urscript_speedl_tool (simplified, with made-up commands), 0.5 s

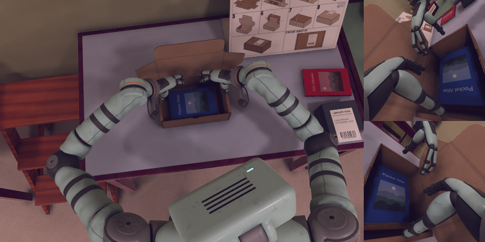R 78 968 441, -15 99 7, -88 -17 44, 81, tips 13 -9 103, 18 84 106, 4 88 105. L -63 965 419, 12 99 10, -74 15 -65, 81, tips 13 8 104, 18 -87 105, 4 -88 105. Base. Camera 1084, -3 95 31, 100 3 0

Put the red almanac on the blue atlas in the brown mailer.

right: speedl(in_tool([-0.070, -0.216, -0.049, 0.23, -0.04, 0.41]), a=5)
right: rq_move(0)
right: set_thumb([0.001, -0.042, -0.029])
right: set_index([0.000, 0.041, -0.027])
right: set_middle([0.000, 0.042, -0.029])
left: speedl(in_tool([0.021, 0.119, -0.047, -0.25, -0.03, -0.33]), a=5)
left: rq_move(1)
left: set_thumb([0.000, 0.000, 0.000])
left: set_index([0.000, 0.000, 0.000])
left: set_middle([0.000, 0.000, 0.000])
set_base([0.000, 0.000, 0.000])
